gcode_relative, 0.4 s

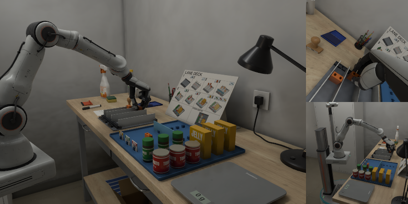R 761 30 64, 1 0 -100, 97 -25 1, 11, tips 22 50 177, 34 83 178, 9 83 178, -15 61 79, -31 59 72. Base. Camera -159 -1023 423, 68 70 -23, 71 -70 -2

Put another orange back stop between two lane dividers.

G91 G1 X0.3 Y0.4 Z-3.1 A0.0 B0.0 C0.0 S0.0
M100 (thumb) -1.8 -14.5 4.4
M100 (index) 1.3 7.3 3.5
M100 (middle) 1.0 6.7 3.6
